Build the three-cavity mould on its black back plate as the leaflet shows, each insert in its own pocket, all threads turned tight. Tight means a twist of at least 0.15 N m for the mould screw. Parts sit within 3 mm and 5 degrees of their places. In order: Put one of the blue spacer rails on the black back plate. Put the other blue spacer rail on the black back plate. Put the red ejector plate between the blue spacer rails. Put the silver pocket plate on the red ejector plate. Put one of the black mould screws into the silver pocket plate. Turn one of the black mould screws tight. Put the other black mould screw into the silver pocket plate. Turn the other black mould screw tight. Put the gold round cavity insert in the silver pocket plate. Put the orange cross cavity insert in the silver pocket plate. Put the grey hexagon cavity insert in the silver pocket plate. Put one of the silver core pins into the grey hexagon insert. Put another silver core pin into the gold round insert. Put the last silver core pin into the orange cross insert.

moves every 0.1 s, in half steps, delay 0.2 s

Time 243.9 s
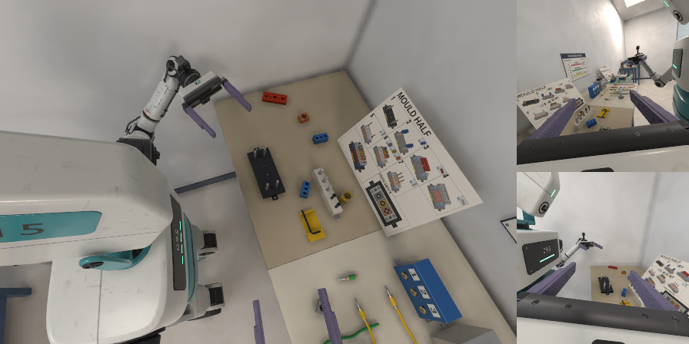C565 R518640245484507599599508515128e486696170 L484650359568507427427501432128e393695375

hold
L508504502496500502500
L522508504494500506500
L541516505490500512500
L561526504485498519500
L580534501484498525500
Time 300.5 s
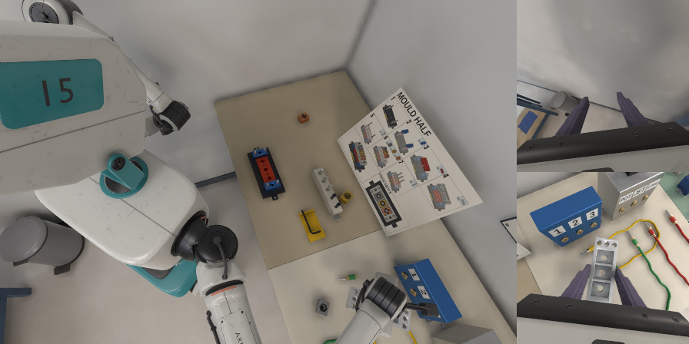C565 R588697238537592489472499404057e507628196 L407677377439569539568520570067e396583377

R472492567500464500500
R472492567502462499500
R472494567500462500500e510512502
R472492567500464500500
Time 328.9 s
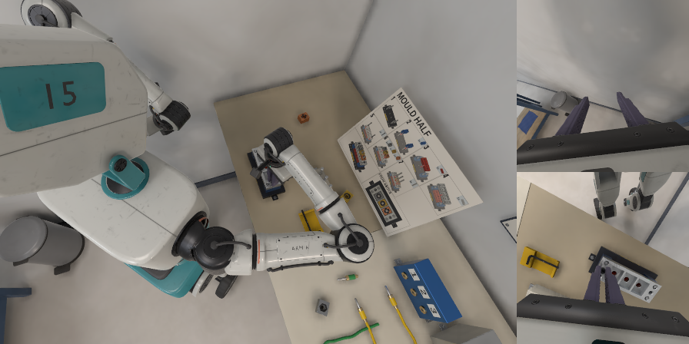C565 R516704334501600500456501590010e556647272 L407677377439569539568520570067e395584376

R498500501503602501500
R498500501502600499500
R500500500500600500500
R500500500501600502500
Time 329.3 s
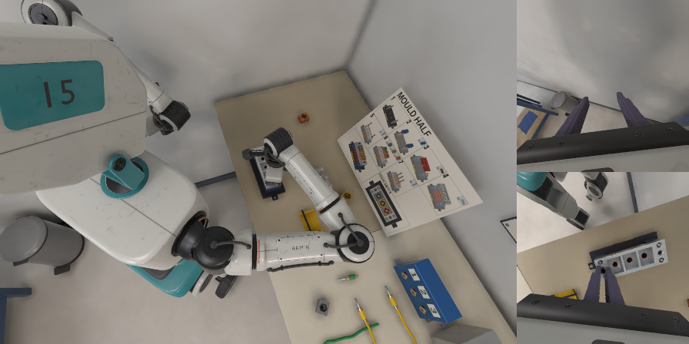C565 R516704334501600500532500595010e556647272 L407677377439569539568520570067e395584376

R500500500503600501500
R498500501502602499500e503494496
R498500501500602500500
R498500501500600500500
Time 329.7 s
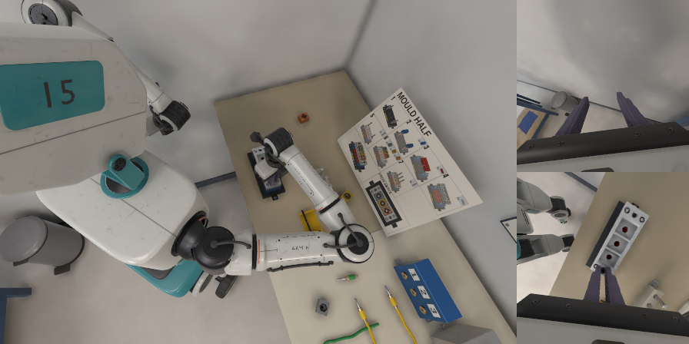C565 R516704334501600500593499537010e556647272 L407677377439569539568520570067e395584376

R500500500502600499500
R500500500502600499500
R498500501502600499500
R498500501500600500500
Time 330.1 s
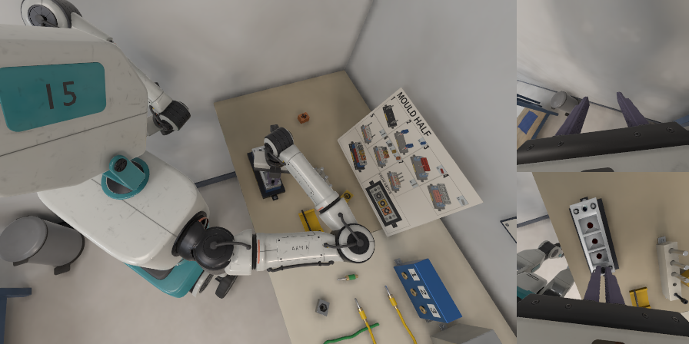C565 R516704334501600500596499471010e556647272 L407677377439569539568520570067e395584376

R498500501500600500500e502494499
R498500501502602499500
R498500501502602499500
R498500501503600501500
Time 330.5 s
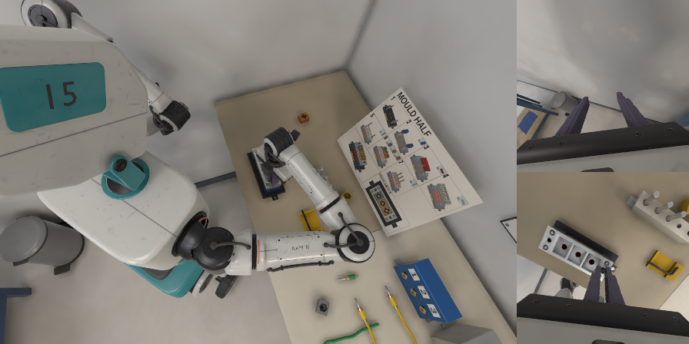C565 R516704334501600500540499408010e556646272 L407677377439569539568520570067e395584376

R498500501501600502500
R498500501501598502500
R498500501500580500500
R498500501500558500510
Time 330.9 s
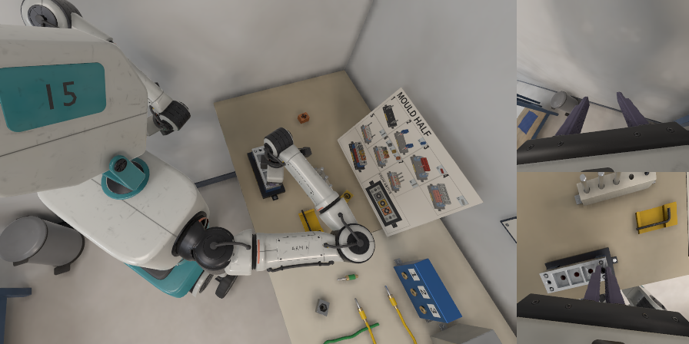C565 R516704334501600500468500405010e556647272 L407677377439569539568520570067e395584376

R498500501500538500508e500494500
R498500501500522500500
R500502500500510500500
hold
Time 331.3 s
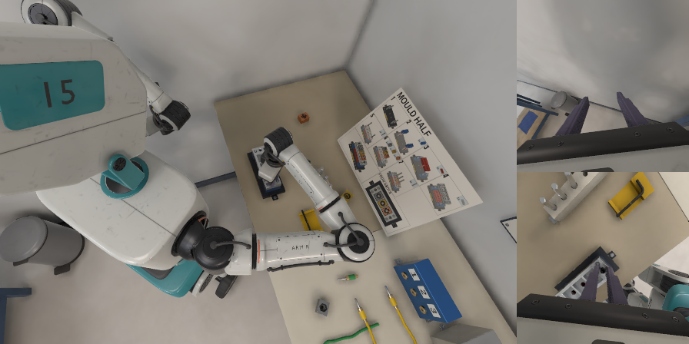C565 R516704334501600500445500416018e556646272 L407677377439569539568520570067e396583377

hold
R500498500
hold
hold
hold
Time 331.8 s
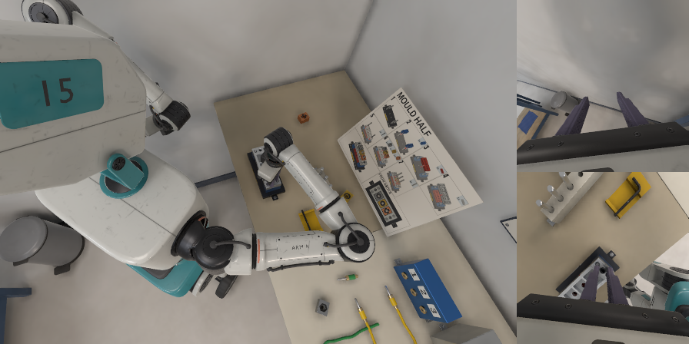C565 R516704334501600500444500417018e556646272 L407677377439569539568520570067e396583377

R500500500500456500500
R500500500500414500500
R500500500500400500500
R502500499500398500500
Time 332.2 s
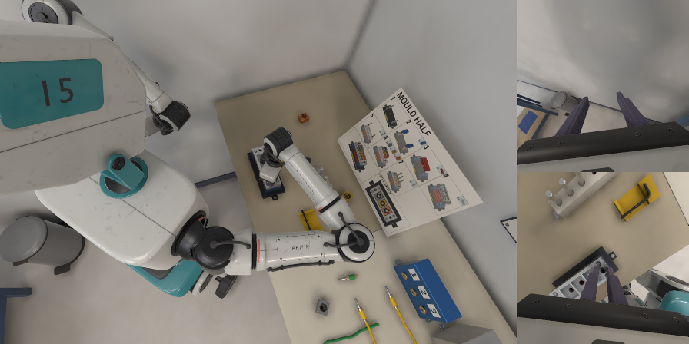C565 R516704334501600500473500404018e556646272 L407677377439569539568520570067e396583377

R502500499500398500500
R500500500500398500500e500496500
R500500500500398500500
R500500500500400500500
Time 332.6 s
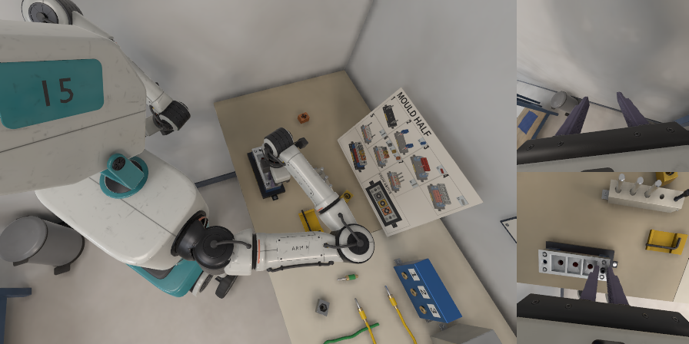C565 R516704334501600500557500418018e556646271 L407677377439569539568520570067e395584376

R500500500500400500500
R500500500497398499500
R500500500497398499500e501496502
R500500500500398500500
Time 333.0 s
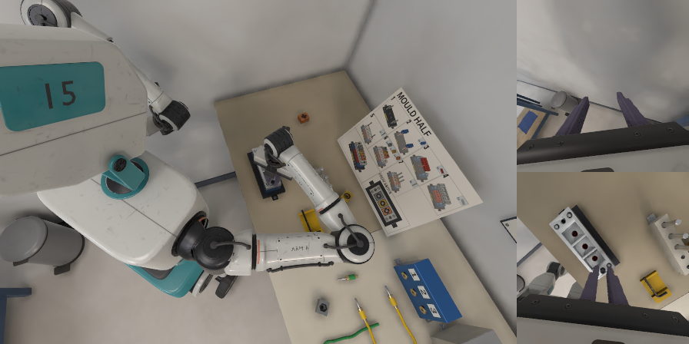C565 R516704334501600500598499481018e556647272 L407677377439569539568520570067e395584376

R500500500500398500500
R500500500500398500500
R501500502498398501500
R500500500498400501500
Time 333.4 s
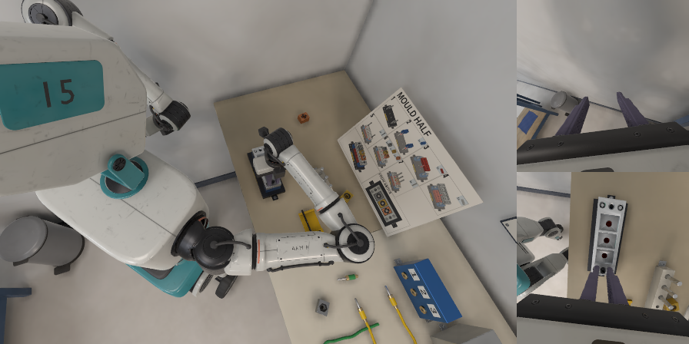C565 R516704334501600500583499556018e556647272 L407677377439569539568520570067e395584376

R500500500500400500500
R500500500500398500500e500494500
R500500500500398500500
R500500500500398500500
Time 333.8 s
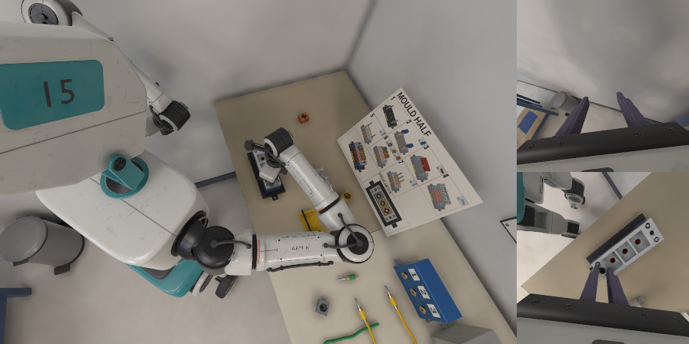C565 R516704334501600500520500598018e556647272 L407677377439569539568520570067e395584376

R500500500497398499500
R500500500499398498500
R500500500500398500500
R502500499498400501500e501496497
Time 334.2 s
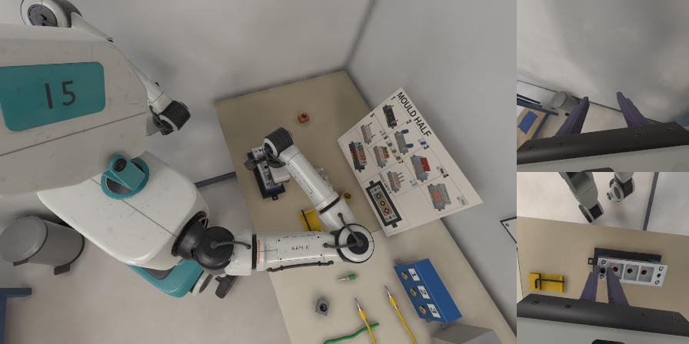C565 R516704334501600500454500589018e556647272 L407677377439569539568520570067e395584376

R502500499497400499500
R500500500500402500500
R498500501500418500500
R500500500500440500482
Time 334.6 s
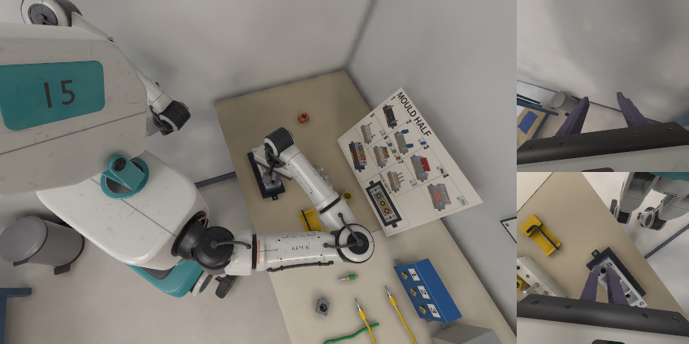C565 R516704334500600500403500525018e556647272 L407677377439569539568520570067e395584376

R500500500500462500500
R500500500500480500500
R500500500499492498500
hold
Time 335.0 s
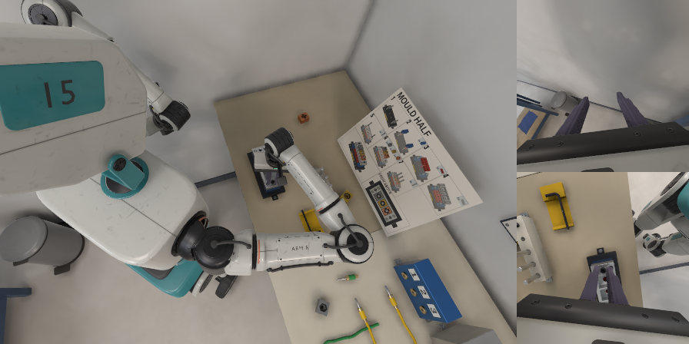C565 R516704334500600500400500500011e556648272 L407677377439569539568520570067e395584376

R502500499500500500500
hold
hold
hold
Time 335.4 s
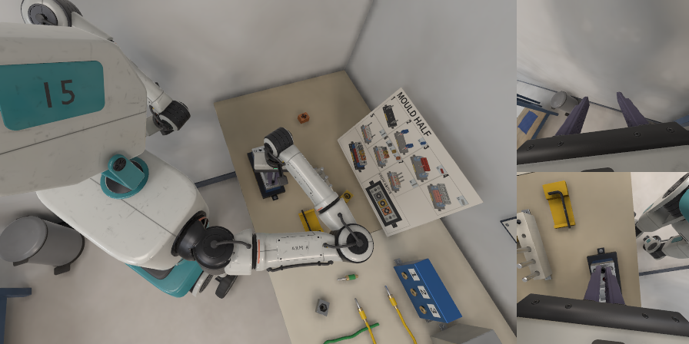C565 R516704334501600500400501499010e556648272 L407677377439569539568520570067e395584376

R500500500500542500500
R500500500500586500500
R500500500500600500500e503494496
R500500500500600500500
R500500500502602499500
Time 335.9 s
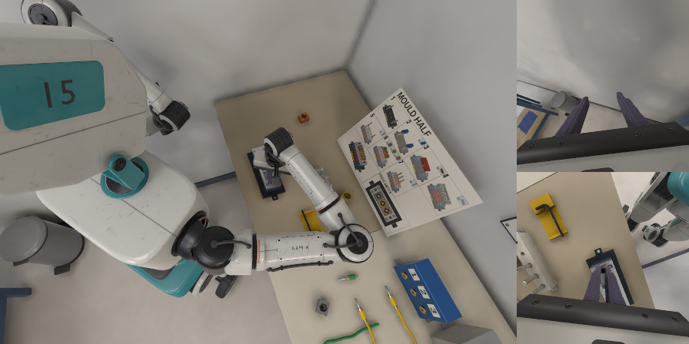C565 R516704334501600500408501540010e556647272 L407677377439569539568520570067e395584376

R500500500502602499500
R500500500502602499500
R500500500501602502500
R500500500501600502500e499494498
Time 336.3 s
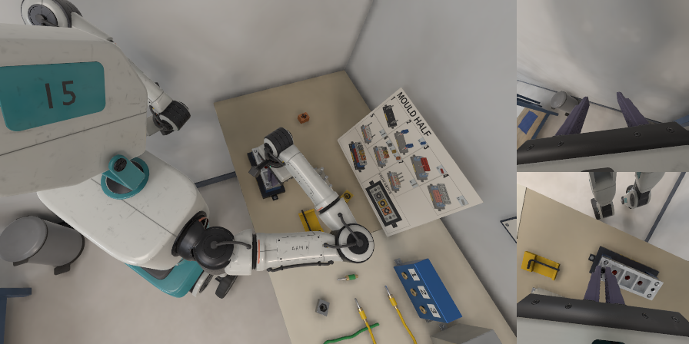C565 R516704334501600500462501593010e556647272 L407677377439569539568520570067e395584376

R500500500502600499500
R500500500502602499500
R500500500502602499500
R499500503503602501500
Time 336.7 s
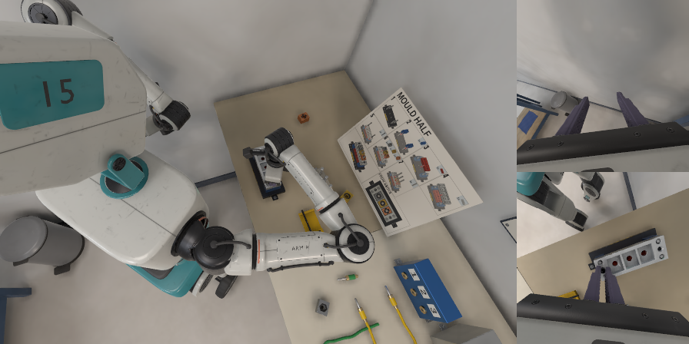C565 R516704334501600500538500593010e556647272 L407677377439569539568520570067e396584376

R499500503503602501500
R501500502502602499500e500494500
R501500502502602499500
R501500502502602499500
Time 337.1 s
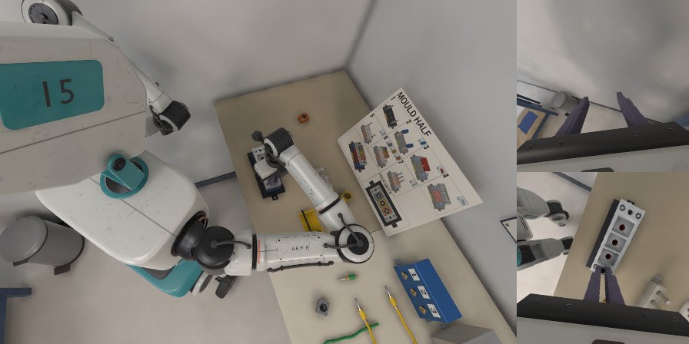C565 R516704334501600500595499530010e556647272 L407677377439569539568520570067e395583376

R501500502502600499500
R501500502502600499500
R501500502502602499500e500494500
R501500502502602499500
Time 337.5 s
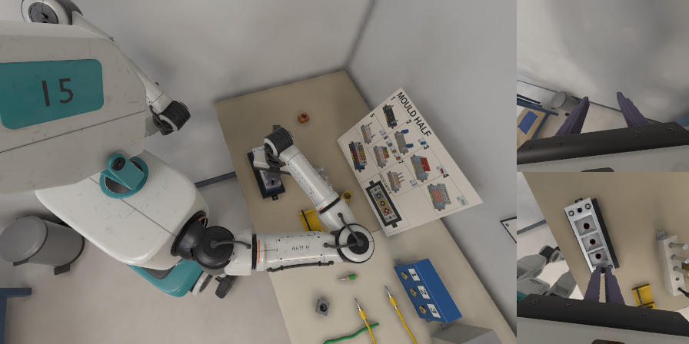C565 R516704334500600499593499464010e556647272 L407677377439569539568520570067e396583377

R501500502502602499500
R501500502502602499500
R503500501502602499500
R503500501502602499500
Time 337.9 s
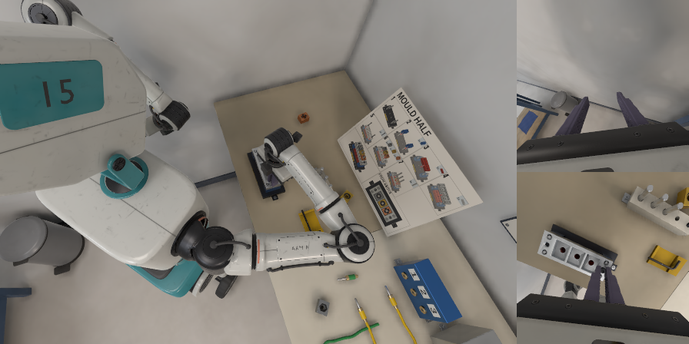C565 R516704334500600500541500409010e556647272 L407677377439569539568520570067e395584376

R503500501502598499500e501494497
R503500501500580500500
R503500501500560500510
R503500501500538500508
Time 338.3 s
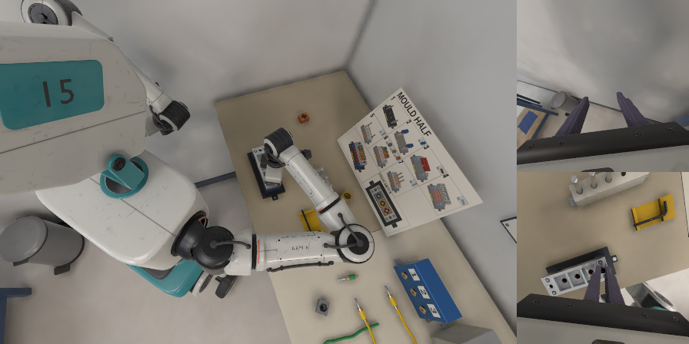C565 R516704334500600500463500407010e556646271 L406677377439569539568520570067e395584376

R503500501499522498500
hold
R502500499500502500500
hold
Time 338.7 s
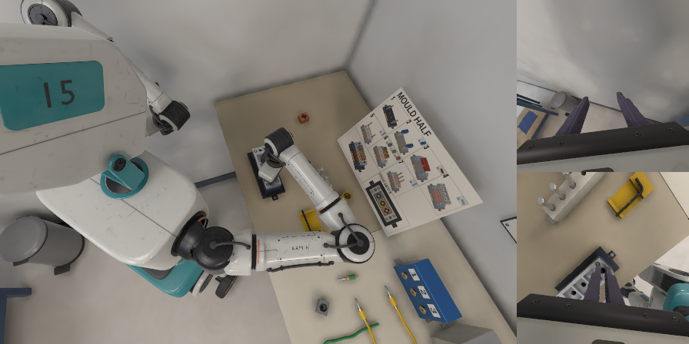C565 R516704334501600500445500417018e556646272 L407677377439569539568520570067e395584376

hold
hold
hold
R500500500500454500500
R500500500500408500500
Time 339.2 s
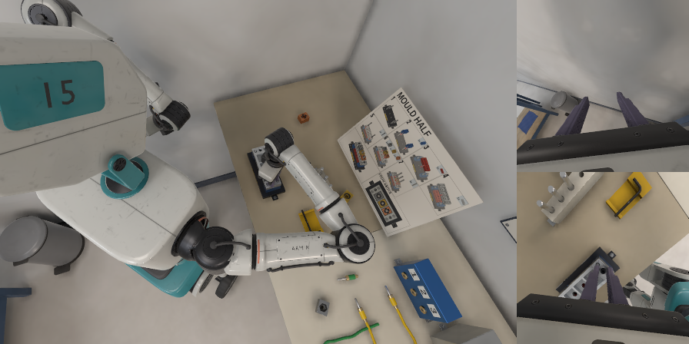C565 R516704334500600500445500417018e556646271 L407677377439569539568520570067e395584376

R498500501500392500500
R498500501500390500500e499496503
R500500500500390500500
R502500499500392500500
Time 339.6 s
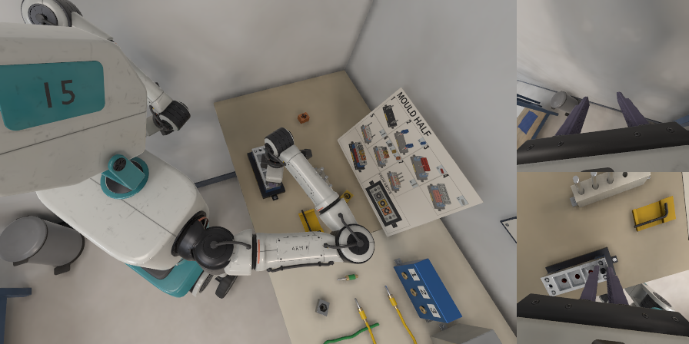C565 R516704334500600500518500402018e556646272 L407677377439569539568520570067e395584376

R500500500500392500500
R500500500500392500500
R500500500499392498500e502496499
R500500500499392498500
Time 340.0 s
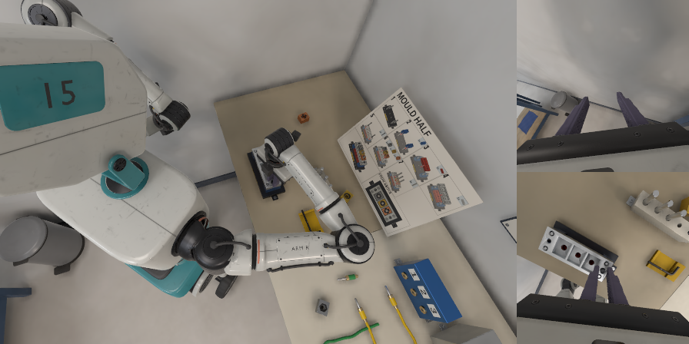C565 R516704334500600500584500446018e556647271 L407677377439569539568520570067e395584376

R498500501498392501500
R500500500498390501500
R500502500500390500500
R500500500500392500500e502496495
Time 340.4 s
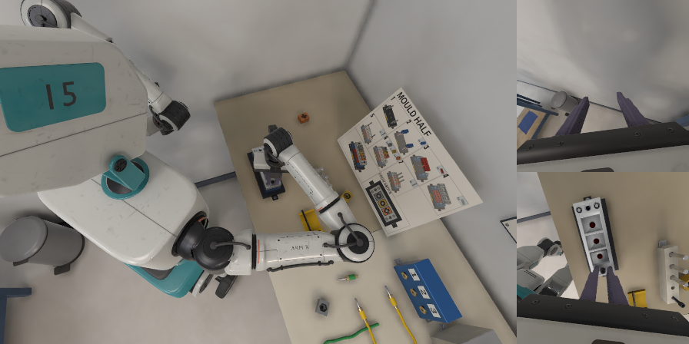C565 R516704334501600500599499516018e556647272 L407677377439569539568520570067e395584376

R500500500500392500500
R500500500498392501500
R500502500498392501500
R500500500500392500500
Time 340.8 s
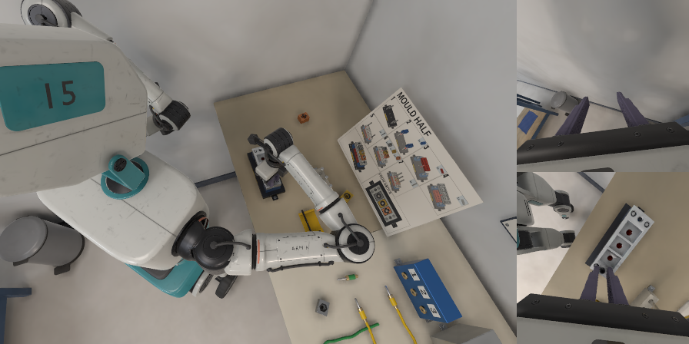C565 R516704334501600500555499584018e556647272 L407677377439569539568520570067e395584376

R500500500500392500500
R500500500499390498500e502496499
R500500500499390498500
R500498500498392501500
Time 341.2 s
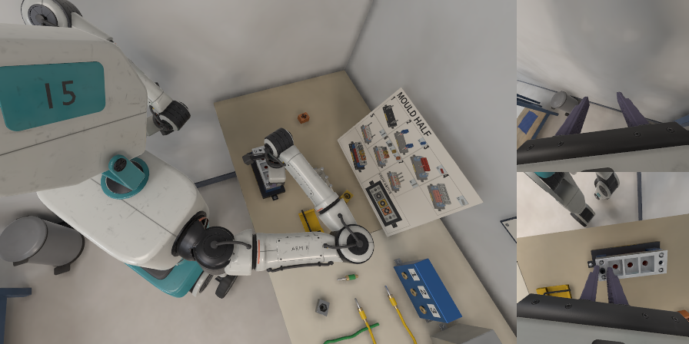C565 R516704334500600500475500597018e556647272 L407677377439569539568520570067e395584376

R500500500498392501500
R500500500500396500500
R500500500499416498500
R500500500499438498482e502494499
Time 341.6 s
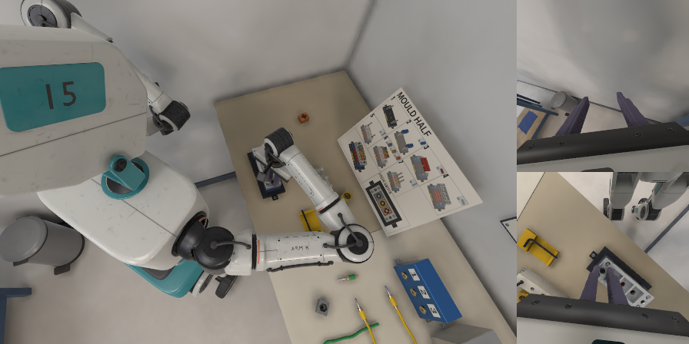C565 R516704334500600500412500547018e556648272 L407677377439569539568520570067e395584376

R500500500500460500500
R500500500500480500500
R500500500500492500500
hold
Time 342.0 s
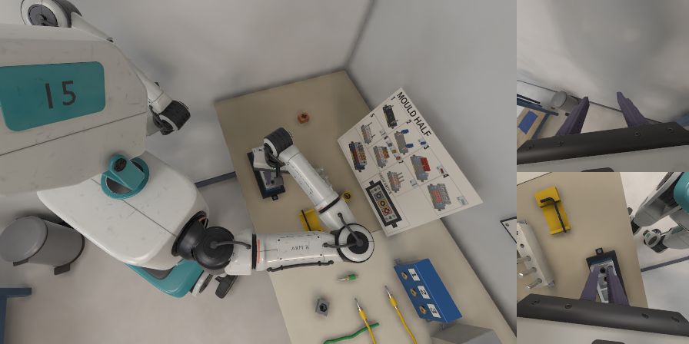C565 R516704334501600500400501507015e556647272 L407677377439569539568520570067e395584376

hold
hold
hold
R500500500500544500500
R500500500500588500500
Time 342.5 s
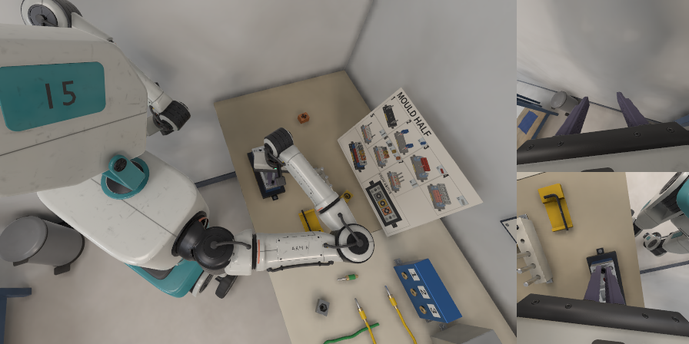C565 R516704334501600500400501510010e556647272 L407677377439569539568520570067e395584376

R500500500500602500500
R498500501502602499500
R498500501502604499500
R498500501501604502500e502494495
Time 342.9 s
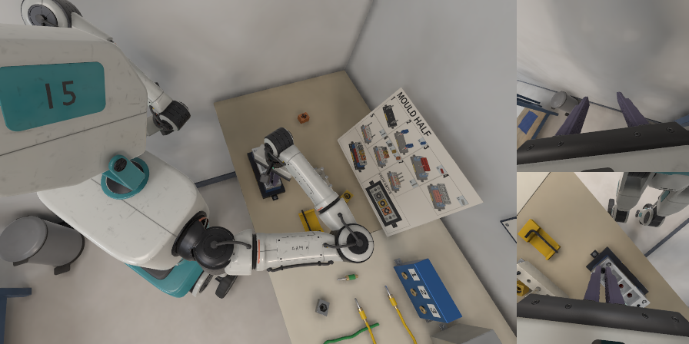C565 R516704334501600500436501577010e556648272 L407677377439569539568520570067e395584376

R498500501501604502500
R498500501502604499500
R498500501502602499500
R498500501503602501500
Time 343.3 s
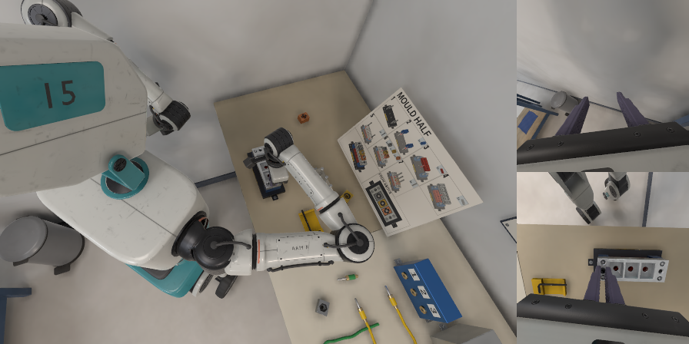C565 R516704334501600500510500600010e556647272 L407677377439569539568520570067e395584376

R498500501503604501500
R498500501503604501500
R499500503503604501500e502494495
R499500503502604499500
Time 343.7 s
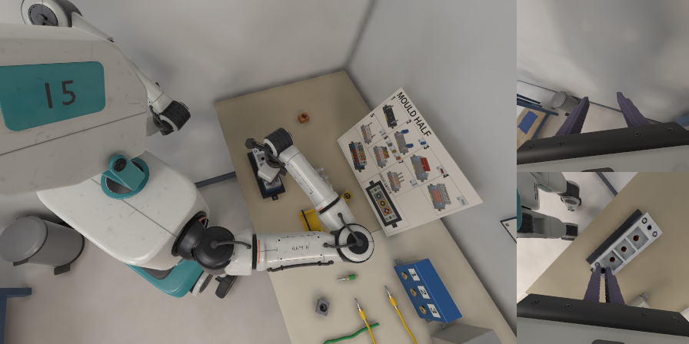C565 R516704334501600500571500570010e556648272 L407677377439569539568520570067e395584376

R499500503502604499500
R499500503503604501500
R499500503503602501500
R499500503502602499500
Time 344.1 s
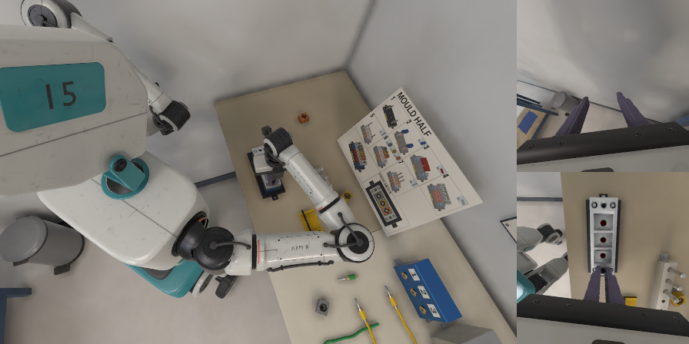C565 R516704334501600499600499499010e556647272 L407677377439569539568520570067e395584376

R499500503502604499500e500494500
R499500503502604499500
R499500503502604499500
R501500502502604499500
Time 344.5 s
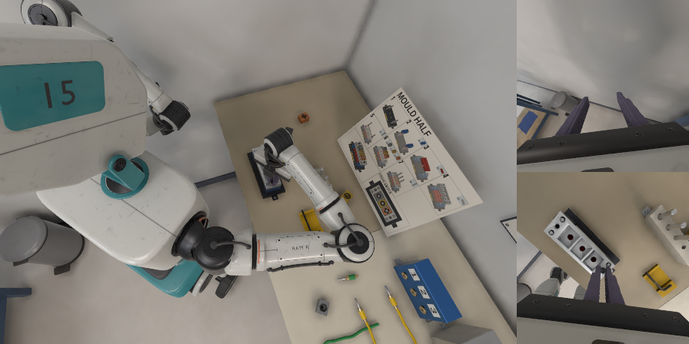C565 R516704334501600499562499422010e556646272 L407677377439569539568520570067e395584376

R501500502502604499500
R501500502502600499500
R501500502502582499500e500494500
R501500502502560499510
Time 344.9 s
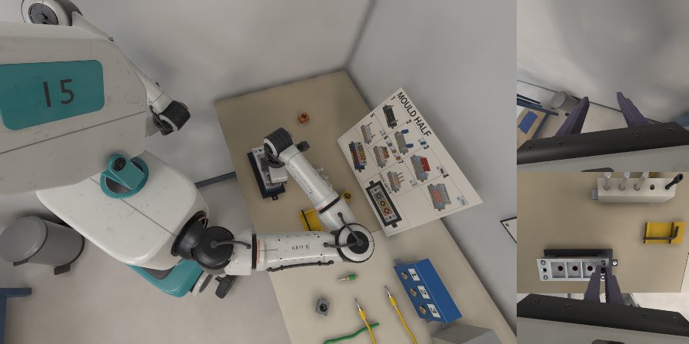C565 R516704334501600500499500400010e556647272 L407677377439569539568520570067e395584376

R501500502502538499508
R501500502500522500500
hold
R499500498500502500500
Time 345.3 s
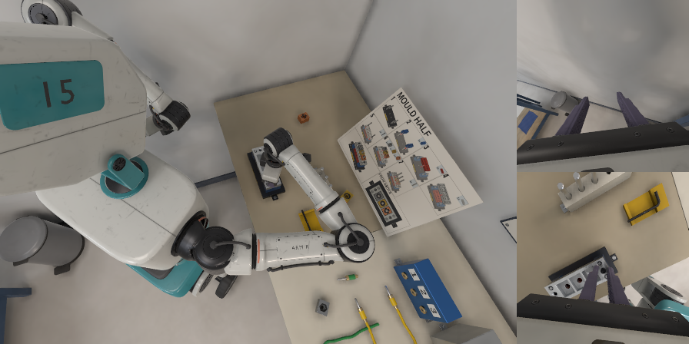C565 R516704334501600500465500406018e556646272 L407677377439569539568520570067e395584376

hold
R500500500
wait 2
R500500500500456500500
R500500500500410500500
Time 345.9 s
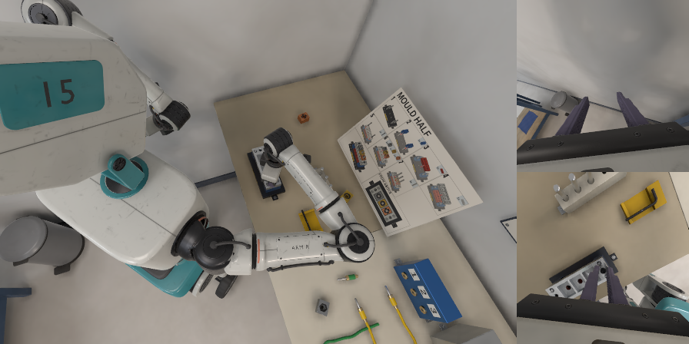C565 R516704334501600500465500406018e556646272 L407677377439569539568520570067e395584376

R500500500500396500500
R500500500500396500500
R500500500498396501500e499496503
R500500500498396501500
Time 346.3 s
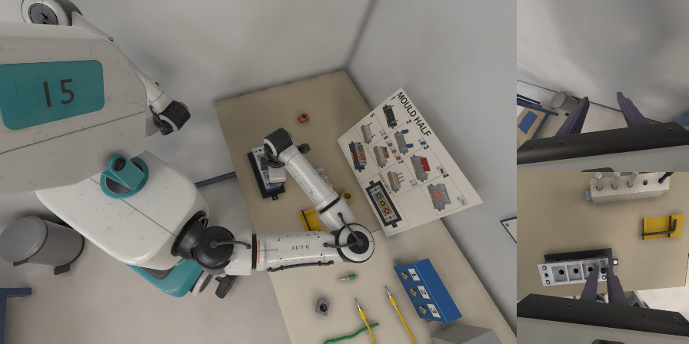C565 R516704334501600500527500404018e556647272 L407677377439569539568520570067e395584376

R500500500500396500500
R500500500500396500500
R500500500500394500500
R500500500500394500500
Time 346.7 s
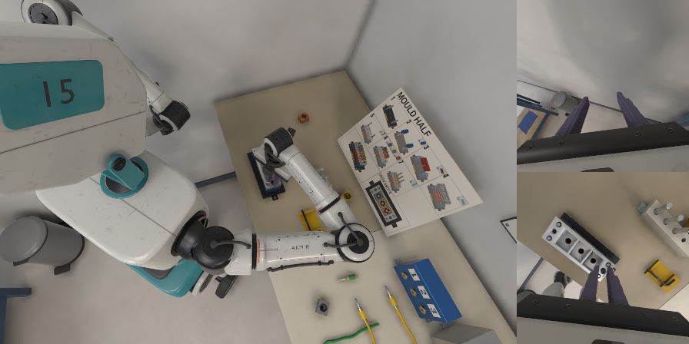C565 R516704334501600500592499461018e556647272 L407677377439569539568520570067e395584376

R500500500500396500500e501496497
R500500500500396500500
R500500500500396500500
R502500499497396499500
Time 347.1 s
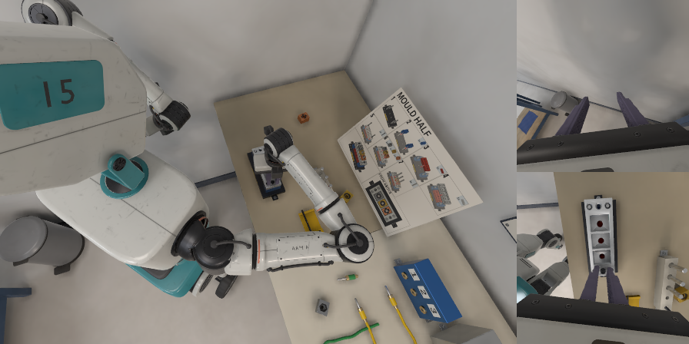C565 R516704334501600500595499530018e556647272 L407677377439569539568520570067e395584376

R502500499497396499500
R500500500500396500500
R500500500500396500500e501494497
R500500500500394500500
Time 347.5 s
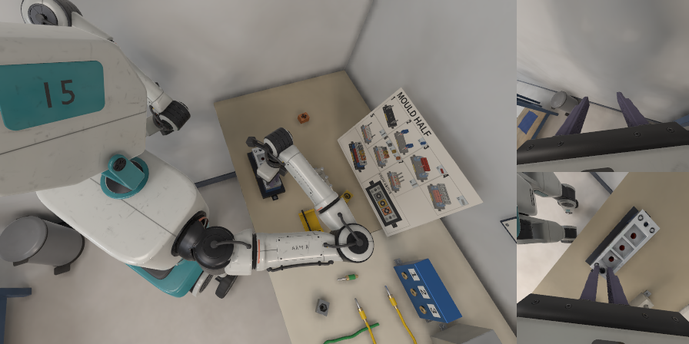C565 R516704334501600500545500589018e556648272 L407677377439569539568520570067e395584376

R500500500498394501500
R500500500498400501500
R500500500500418500500
R500500500500440500482
